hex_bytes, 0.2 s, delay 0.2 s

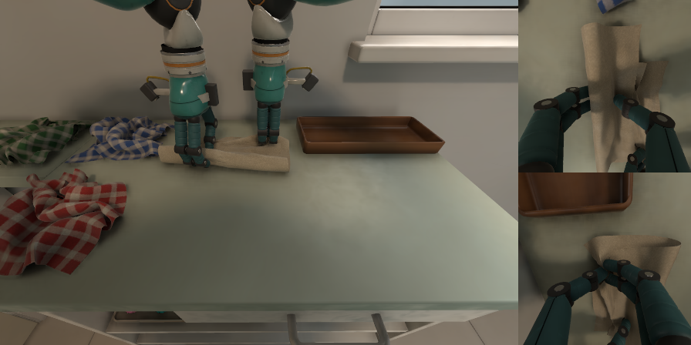R 18 224 366, 0 100 5, -1 5 -100, 0, tips 0 -4 141, 12 6 144, -12 6 144. L -108 230 312, 0 100 -3, 20 3 98, 27, tips 0 21 144, 12 -23 146, -12 -22 145. Base. Head 0 42. Camera 1050, 0 67 74, 100 0 0

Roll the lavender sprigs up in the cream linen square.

800800800800800800FFF800800800800800800800800800800800800800800800D6B8007EE80680080080080080F7FD800800800800800
